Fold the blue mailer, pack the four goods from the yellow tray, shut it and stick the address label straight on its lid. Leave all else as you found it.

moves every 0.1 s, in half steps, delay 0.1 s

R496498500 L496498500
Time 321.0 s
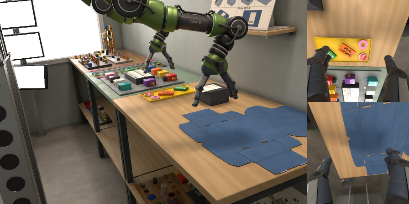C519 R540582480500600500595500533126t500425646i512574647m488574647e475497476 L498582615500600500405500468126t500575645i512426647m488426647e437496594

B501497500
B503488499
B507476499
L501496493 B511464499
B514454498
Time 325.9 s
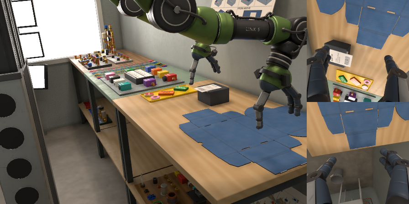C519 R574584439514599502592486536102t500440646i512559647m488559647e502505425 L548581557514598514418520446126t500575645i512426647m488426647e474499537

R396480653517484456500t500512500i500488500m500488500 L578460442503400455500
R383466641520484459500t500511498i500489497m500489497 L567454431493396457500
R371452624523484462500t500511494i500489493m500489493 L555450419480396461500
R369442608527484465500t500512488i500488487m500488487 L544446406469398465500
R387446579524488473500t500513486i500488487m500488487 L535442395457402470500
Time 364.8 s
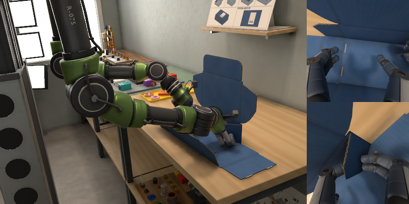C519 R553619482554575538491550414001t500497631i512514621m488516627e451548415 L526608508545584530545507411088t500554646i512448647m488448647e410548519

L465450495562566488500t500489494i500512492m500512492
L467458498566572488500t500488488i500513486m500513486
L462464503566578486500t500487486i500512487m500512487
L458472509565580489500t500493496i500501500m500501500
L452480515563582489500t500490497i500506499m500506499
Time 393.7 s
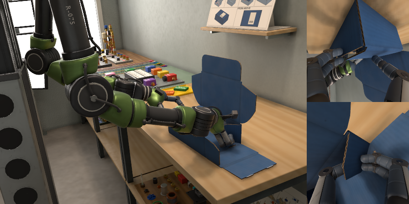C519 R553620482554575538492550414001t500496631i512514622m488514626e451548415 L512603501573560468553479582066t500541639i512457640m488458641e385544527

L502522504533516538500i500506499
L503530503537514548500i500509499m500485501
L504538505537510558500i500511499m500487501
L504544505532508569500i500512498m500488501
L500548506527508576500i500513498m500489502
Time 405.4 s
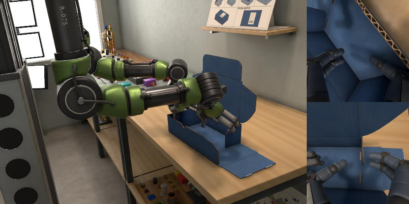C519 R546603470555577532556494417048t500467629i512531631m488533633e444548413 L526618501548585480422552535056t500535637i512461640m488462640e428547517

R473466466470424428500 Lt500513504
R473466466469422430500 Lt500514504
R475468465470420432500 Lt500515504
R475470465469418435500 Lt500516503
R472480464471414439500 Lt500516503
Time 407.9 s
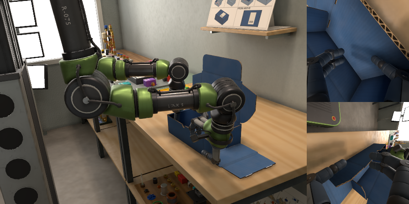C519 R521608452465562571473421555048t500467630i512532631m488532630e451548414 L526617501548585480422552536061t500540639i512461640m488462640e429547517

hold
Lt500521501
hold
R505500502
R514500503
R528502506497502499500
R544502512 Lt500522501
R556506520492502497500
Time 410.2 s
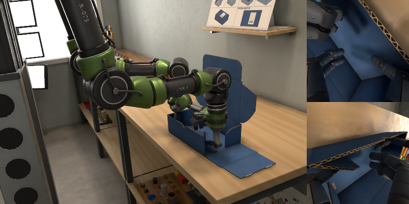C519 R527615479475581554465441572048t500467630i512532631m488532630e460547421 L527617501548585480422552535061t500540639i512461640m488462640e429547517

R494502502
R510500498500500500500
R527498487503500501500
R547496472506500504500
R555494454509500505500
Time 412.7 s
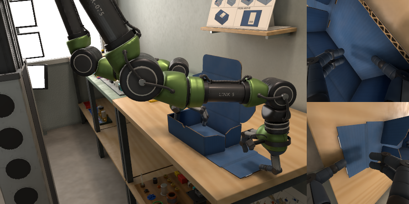C519 R559617436476583550464444575048t500467630i512532631m488532630e483541416 L527617501548586480422552535061t500540639i512461640m488462640e429547517

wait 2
R500504500
R499510498
R500516500500498500500
R499518503 Lt500521501
R496514510
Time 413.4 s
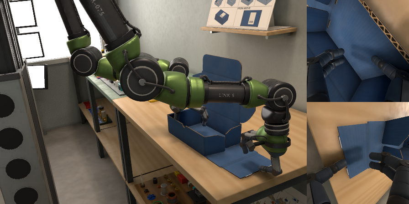C519 R559619436476583550464444575048t500467630i512532631m488532630e483541416 L527617501548586480422552535061t500540639i512461640m488462640e429547517

R493508516
R490504517
R490502517
R491502515
hold
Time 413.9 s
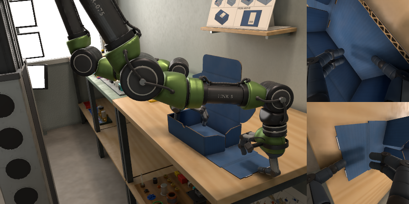C519 R558620438476583550463445575049t500465629i512532631m488532630e483541417 L527617501548586480422552536062t500540639i512461640m488462640e429547517

R494500511t500503500
R494498511
R493490509t500504500
R493482509t500506500
R493474509 Lt500520502
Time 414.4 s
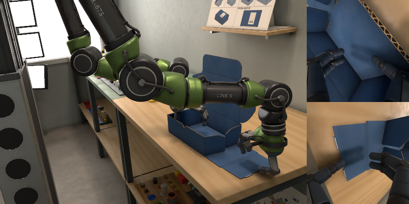C519 R558619438476583550463445575052t500463630i512532631m488532630e482541417 L527617501548586481422552536062t500540639i512461640m488462640e429547517

R492470512t500508499 L494524500
R490466517t500509499
R489462520t500510498
R486462525t500511498
R485464528t500512498
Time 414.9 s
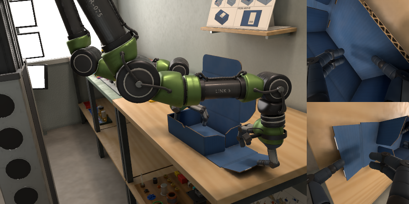C519 R558613439476584549463445575052t500463630i512532631m488532630e480542417 L527617501548586481422551536062t500541639i512461640m488462640e429547517

R484472528
R486480525t500509499
R493490514
R499500498t500503501
R508516482t500500501
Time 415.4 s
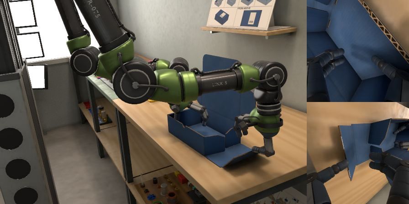C519 R556607442476584549463445575041t500474628i512532631m488532630e478543418 L527617501548586480422552536061t500540639i512461640m488462640e429547517

R513532469t500498502
R518552465t500496501
R517564467t500494501 Lt500520501
R510564481
R504552494
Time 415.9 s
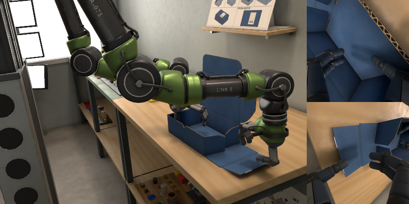C519 R558613438475583550464444574044t500470629i512532631m488532630e481542416 L527617501548586480422552535061t500540639i512461640m488462640e429547517

R496534506t500498500
R492516516
R490506519
R490500519
R493492514505500502500
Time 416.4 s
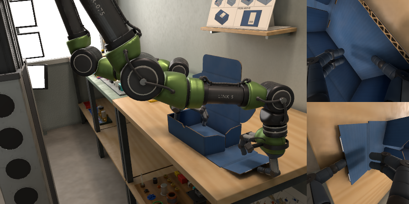C519 R558620438475583550463444574048t500467630i512532631m488532630e483541417 L527617501548586480422552536061t500540639i512461640m488462640e429547517

R496484510511500506500
R497474508518500508500
R497468508522500511500
R497468508519500510500
R497472508514500507500
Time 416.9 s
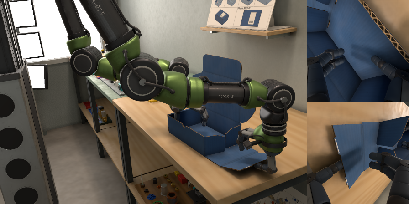C519 R557617440473578556466438570048t500467630i512532631m488532630e483541416 L527617501548586480422552536061t500540639i512461640m488462640e429547517

R498482505509500505500
Rt500501500 Lt500521501
hold
hold
hold
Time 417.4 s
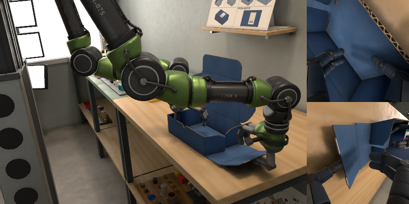C519 R557613441470573561468432566048t500467630i512532631m488532630e484541415 L527617501548586480422552536061t500540639i512461640m488462640e429547517

R498494501t500494510i500507509m500507509
R499490503497500499500t500493511
R495498513491500495500t500493510
R488510524486500493500t500496505i500502503m500502503
R482516535t500499500
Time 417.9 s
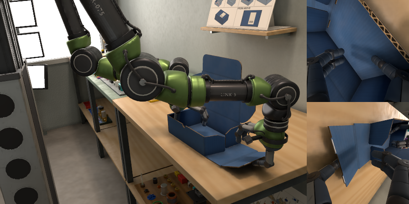C519 R556613442471575560467434567063t500459641i512539639m488539639e483541416 L527617501548586480422552536062t500540639i512461640m488462640e429547517

R478514541t500501498
R480502541503500501500t500502497
R484488535509500505500t500502498
R488472524516500508500
R493458516524500512500
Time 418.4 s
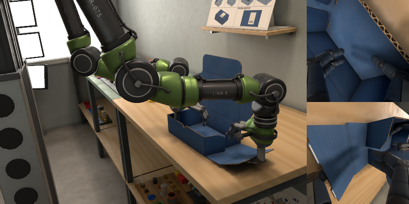C519 R553614449471576559467435568063t500459639i512539640m488539640e479542418 L527617501548586480422552536062t500540639i512461640m488462640e429547517

R494446511527500513500
R495440513529500514500t500502499
R490438519527500513500
R488438524524500512500t500503500
R486440529517500510500
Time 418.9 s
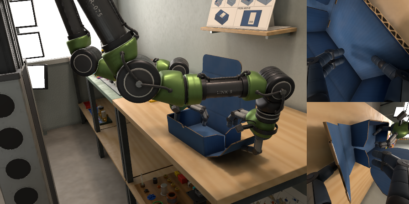C519 R551603452466562571473421556064t500459638i512539640m488539640e481542416 L527617501548586480422552536062t500540639i512461640m488462640e429547517

R482446535514500507500
R481452542
R476458547 Lt500520500
R476464551503500503500t500502500
R473472554505500502500
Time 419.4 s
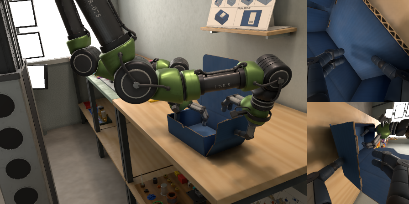C519 R547593460464555575476417550062t500460639i512539640m488539640e478543417 L527617501548586480422552536062t500540638i512461640m488462640e429547517

R473480554506500504500 Lt500520501
R471488557506500504500
R473494554506500504500
R474500552505500502500
R476506547503500501500
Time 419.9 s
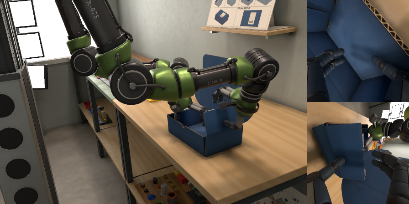C519 R543590469463552577478415547061t500461639i512539640m488539640e475544419 L527617501548586480422552536062t500540638i512461640m488462640e429547517

R480514541499500498500 Lt500520502
R483518533495500498500t500501501
R486522525492502497500t500500501
R491520521490510496500t500499501
R492518518490524496500t500498501
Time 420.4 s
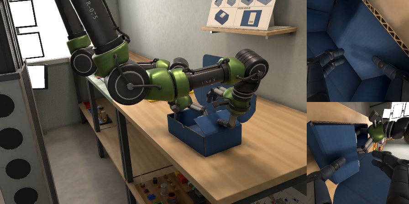C519 R540592476464554576477416549060t500463639i512539640m488539640e473544420 L527617501548586480422552536062t500540638i512461640m488462640e429547517

R496514521488550496500t500497501
R496510523488572496500 Lt500520502
R497510525486590497500t500496501
R498512522485598500500
R501514519486600502500t500496500
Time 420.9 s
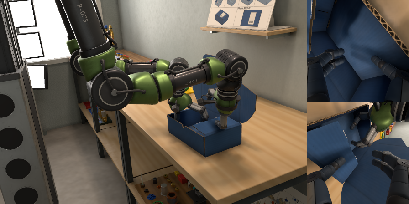C519 R540594480495562578496421562061t500461639i512539640m488539640e463547419 L527617501548586480422552536061t500540639i512461640m488462640e429547517

R505518513486598503500t500496500 Lt500520502
R507524508488594503500
R509530501491588504500
R511536495492582501500t500497500
R511540489493576499500
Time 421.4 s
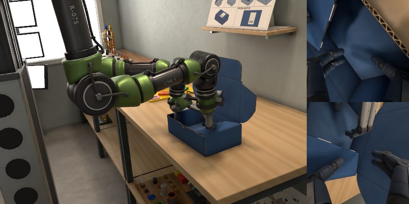C519 R542598482539569561537427558062t500460639i512539640m488539640e452548417 L526617501548585480422552535061t500540639i512461640m488462640e429547517

R511540485490570496500
R510538483488562492500
R509532485488548492500
R508524488491534493500
R507518491493520494500t500497500
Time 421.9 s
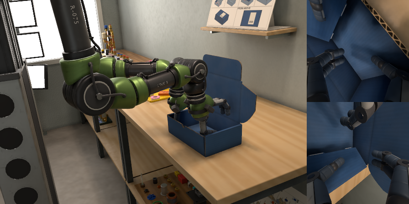C519 R545605479563570533556429542063t500460639i512539640m488539640e450548416 L526617501548585480422552535061t500540639i512461640m488462640e429547517

R506512493497512497500
Lt500521501
hold
hold
hold
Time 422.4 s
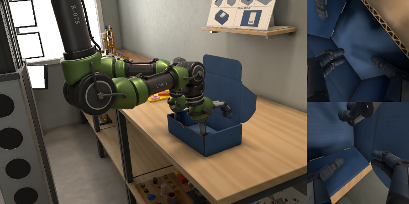C519 R545607478566570528558429540063t500460639i512539640m488539640e451548417 L526617501548585480422552535061t500540639i512461640m488462640e429547517

R500504500499502498500
R501508502498504496500
R501516497495514493500
R504524494494522492500
R508524488494524492500
R510520483497520493500 L494526502t500522501
